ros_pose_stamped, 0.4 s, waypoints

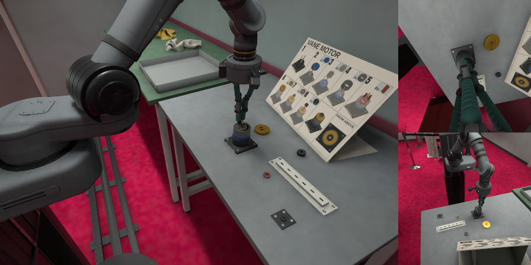R 595 60 108, 0 0 -100, 88 47 0, 4. Base. Camera 209 -477 535, 32 73 -60, 90 -43 -5
pose: {position: {x: 0.5950, y: 0.0605, z: 0.1078}, orientation: {x: -0.515, y: -0.857, z: -0.001, w: 0.002}}
gripper: {position: 0.0041}
base: {forward: 0.0000, left: 0.0000, turn_left: 0.000}

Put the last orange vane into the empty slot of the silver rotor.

pose: {position: {x: 0.5951, y: 0.0606, z: 0.0990}, orientation: {x: -0.515, y: -0.857, z: -0.002, w: 0.001}}
gripper: {position: 0.0000}
base: {forward: 0.0000, left: 0.0002, turn_left: 0.000}
